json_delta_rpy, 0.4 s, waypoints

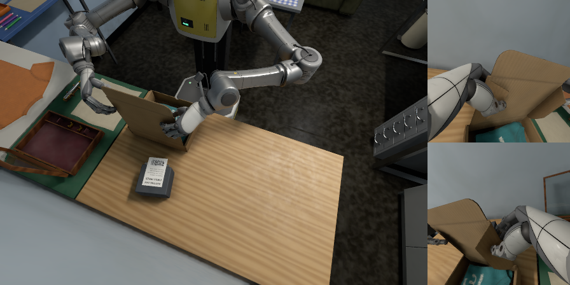R 711 -81 222, -1 82 -58, 100 0 0, 23, tips 15 31 135, 25 70 135, 6 70 135, -11 71 131. L 713 128 221, 1 -82 -57, -100 -1 1, 14, tips 16 -36 134, 25 -65 135, 7 -66 136, -11 -66 132. Base. Camera 996 400 812, -40 -13 -90, -34 94 1

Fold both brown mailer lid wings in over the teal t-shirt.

{"right": {"position": {"x": -0.6, "y": 9.3, "z": 0.0}, "rotation": {"roll": 0.1, "pitch": 0.0, "yaw": 0.0}, "grip": 0.21, "thumb": {"thumb_x": -0.2, "thumb_y": 0.8, "thumb_z": -0.1}, "index": {"index_x": 0.0, "index_y": -0.5, "index_z": -0.1}, "middle": {"middle_x": 0.0, "middle_y": -0.5, "middle_z": -0.2}, "ring": {"ring_x": 0.0, "ring_y": -0.5, "ring_z": -0.2}}, "left": {"position": {"x": -0.1, "y": -0.7, "z": -0.1}, "grip": 0.10, "thumb": {"thumb_x": -0.4, "thumb_y": -2.6, "thumb_z": -0.7}, "index": {"index_x": -0.1, "index_y": 2.4, "index_z": -0.7}, "middle": {"middle_x": 0.0, "middle_y": 0.3, "middle_z": -0.3}, "ring": {"ring_x": 0.0, "ring_y": 0.6, "ring_z": -0.2}}, "base": {"forward": 0.1, "left": 0.2, "turn_left": 0.0}}
